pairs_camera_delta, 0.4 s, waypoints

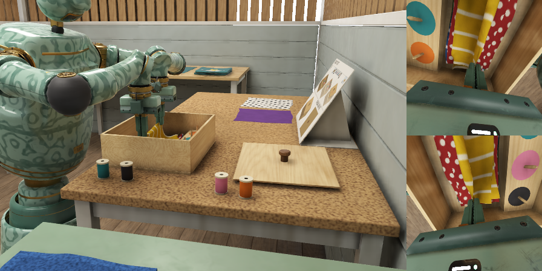R -183 1 1108, 1 96 28, 99 4 -16, 2. L -150 -50 1276, 0 96 28, -99 -4 16, 2. Base. Camera 1202, 0 -96 -29

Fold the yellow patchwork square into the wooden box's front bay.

R: position x=+18 y=-23 z=-11 rotation rx=+0.0 ry=+1.7 rz=+0.1 grip=-1 | L: position x=+23 y=-21 z=-12 rotation rx=+0.0 ry=+1.2 rz=+0.4 grip=-1 | base forward=+0 left=+0 turn_left=+0.0
